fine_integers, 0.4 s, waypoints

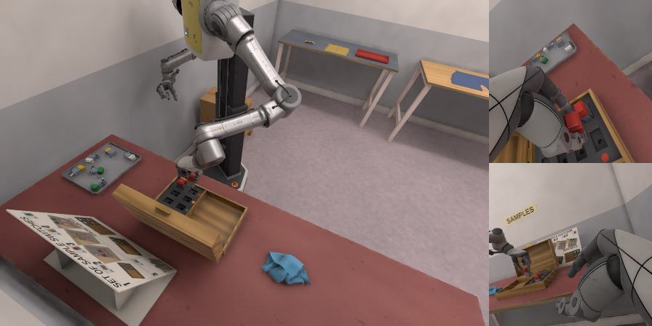R 245 -55 163, -13 92 -37, 87 28 41, 21, tips 14 25 134, 16 76 136, 7 47 80, -11 44 71. L 369 521 128, 1 0 -100, -57 82 -1, 15, tips 15 -27 134, 16 -70 136, 7 -47 78, -11 -44 69. Base. Camera 552 1110 847, -43 -56 -71, -85 52 10
24496,-5469,16293,-10222,-19106,-11874,2076,1434,2489,13421,1650,7627,13577,705,4743,7978,-1063,4353,7114,36886,52058,12772,-9386,29888,-106,1535,1469,-2724,13449,1623,-7029,13580,664,-4729,7806,-1099,-4355,6918,0,0,0

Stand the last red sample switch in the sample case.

24549,-5514,16272,-10220,-19101,-11876,2077,1418,2494,13420,1640,7631,13575,694,4733,7899,-1062,4357,7042,36393,52867,9994,-9168,30043,-32,1241,1452,-2847,13412,1625,-6790,13481,653,-4739,7809,-1100,-4357,6911,-2,3,2
